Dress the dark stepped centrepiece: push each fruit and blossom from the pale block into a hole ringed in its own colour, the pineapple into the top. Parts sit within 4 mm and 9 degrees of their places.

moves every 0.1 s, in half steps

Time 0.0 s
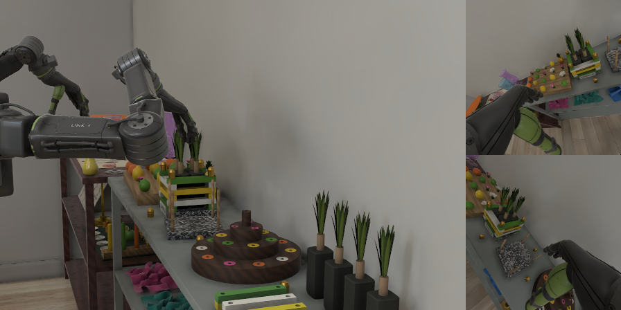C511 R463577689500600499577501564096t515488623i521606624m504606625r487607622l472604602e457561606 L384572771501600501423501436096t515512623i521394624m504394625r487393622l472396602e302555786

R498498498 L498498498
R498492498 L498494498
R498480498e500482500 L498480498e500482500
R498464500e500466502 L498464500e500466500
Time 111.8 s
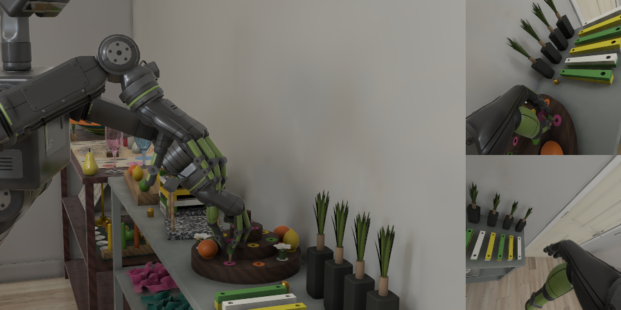C511 R481565529499600500597501474096t515488623i521606624m504606625r487607622l472604602e392548513 L502622627511599510404508526009t515466624i523445625m506439625r489457556l478458551e465576706

L498510500500500500500
L498510500
L498510500
L500512502
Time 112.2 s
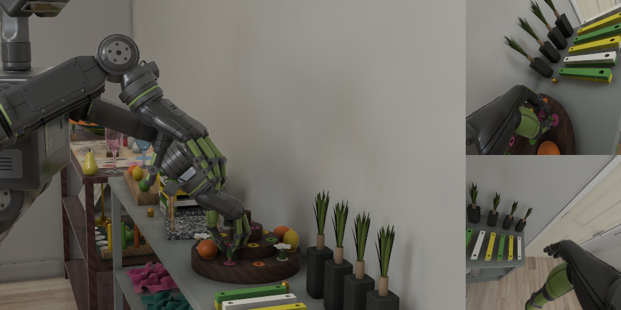C511 R481565529499600500597501474096t515488623i521606624m504606625r487607622l472604602e392548513 L502624627511599510404508527009t515466624i523446624m507439625r489457556l478458551e464578705

L500512502
L500512502
L500512502
L500512504
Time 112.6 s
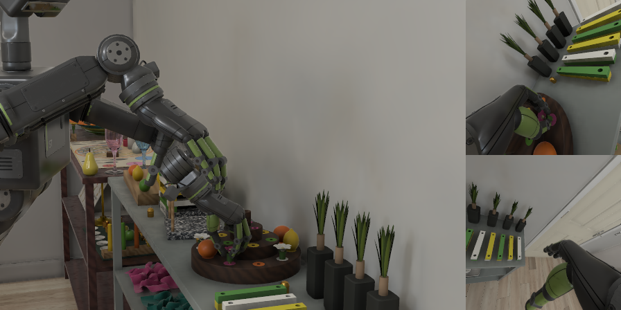C511 R481565529499600500597501474096t515488623i521606624m504606625r487607622l472604602e392548513 L502627626511599510404508527009t515466624i523446624m507439625r489457556l478458551e464579705

L498512504
L498512504
L498514504t501487496i499503499
hold
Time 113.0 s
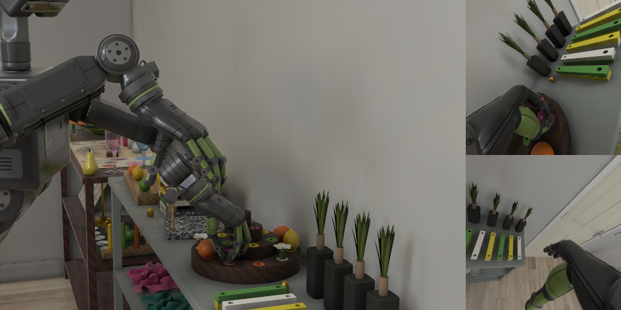C511 R481565529499600500597501474096t515488623i521606624m504606625r487607622l472604602e392548513 L502628626512599510404509527009t515466624i523446624m507440624r489457556l478458551e463580705

L498496504
hold
L500500504
hold
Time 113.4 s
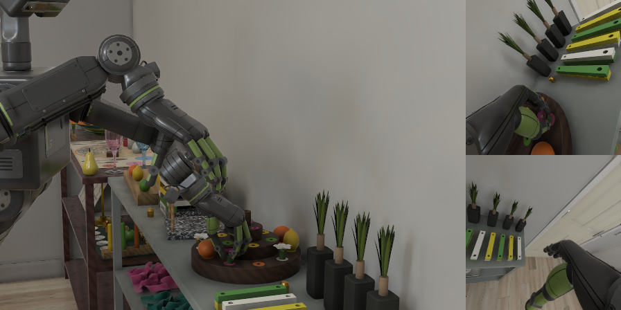C511 R481565529499600500597501474096t515488623i521606624m504606625r487607622l472604602e392548513 L502628626511599510404508527009t515466624i523446624m507439625r489457556l478458551e464580705

hold
hold
Lt501492498i500502499m500506498
L500498504t500499500i500501500m500501500
L500498504500498500500t500502500i500498500m500498500
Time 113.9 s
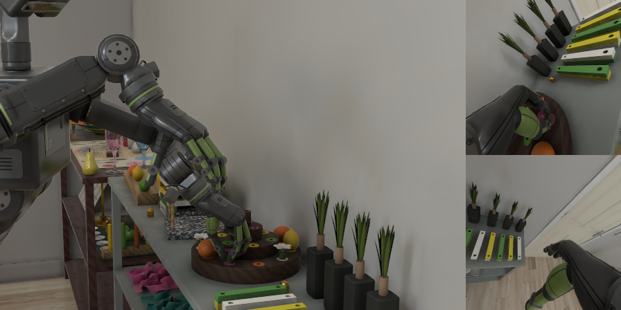C511 R481565529499600500597501474096t515488623i521606624m504606625r487607622l472604602e392548513 L502628626511599510404508527009t515466624i523446624m507439625r489457556l478458551e464580705

Lt500504500i500496500m500496500
Lt500508500i500488500m500492500r500501501l500501501
Lt500516500i500480501m500483500r501503503l500500503
L498488502t500512500i500482501m500488500r500502506l500501504
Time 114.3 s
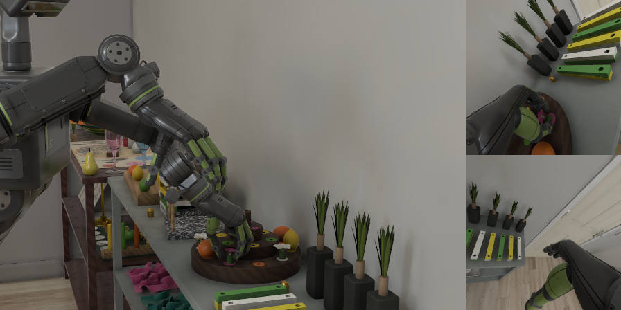C511 R481565529499600500597501474096t515488623i521606624m504606625r487607622l472604602e392548513 L503628627511599510404508526029t515475624i523434625m507430625r490459557l478459552e464580705

L496476502m500494500r500501504l501503504
L498464502i500497500r500500503l501502504
L498454504r500500502l501501503
L496440516r500500502l500499503
